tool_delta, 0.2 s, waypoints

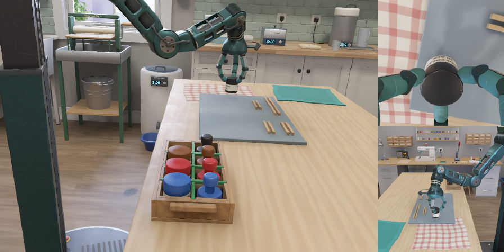R 180 281 1284, 0 100 0, -30 0 -95, 43, tips 0 -29 152, 27 16 152, -26 15 152. Base. Camera 1251, 2 35 93, 100 -4 0

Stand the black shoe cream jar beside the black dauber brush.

R500500479500500500485t500511496i484491494m516491493
